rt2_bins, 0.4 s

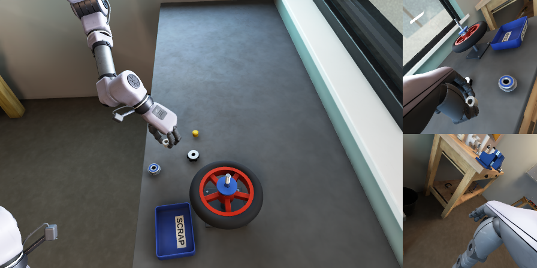R 618 68 81, 0 0 -100, 100 0 0, 96, tips 15 -12 123, 26 105 124, 5 106 125, -16 106 122, -40 102 103. L 247 410 44, 0 5 -100, -70 -71 -3, 19, tips 15 -28 124, 22 -62 125, 5 -62 125, -12 -41 61, -27 -39 55. Base. Camera 789 349 735, -60 20 -77, 34 94 -1

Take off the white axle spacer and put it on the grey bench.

0 128 128 128 128 128 128 0 128 128 128 128 128 128 128 128 128 128 128 128 128 128 128 127 128 110 128 128 128 200 127 133 129 128 125 129 128 125 129 128 128 128 128 128 128 128 128 128
